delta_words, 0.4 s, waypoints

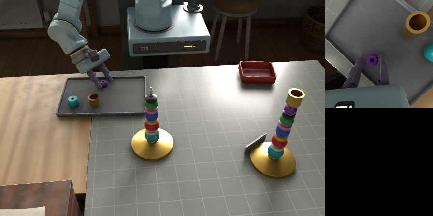R -194 635 813, 49 79 -37, -60 0 -80, 36. Camera 656, 0 67 74, 100 0 0

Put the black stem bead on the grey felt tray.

R right 15 up 60 near 30 cw 2 open 1
